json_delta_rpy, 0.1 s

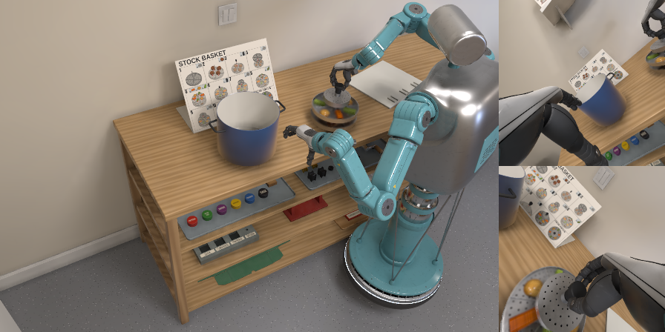R 466 34 1016, -1 1 -100, 99 -11 -1, 30, tips 16 25 124, 24 69 125, 6 70 125. L 292 521 1092, 34 -6 -94, -93 16 -34, 96, tips 15 12 123, 21 -106 124, 4 -106 125. Base. Camera -350 1477 2128, 47 -53 -70, -72 -69 3

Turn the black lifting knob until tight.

{"right": {"position": {"x": 0.3, "y": -0.9, "z": -0.1}, "rotation": {"roll": 0.0, "pitch": -0.4, "yaw": -12.2}, "grip": 0.15}}
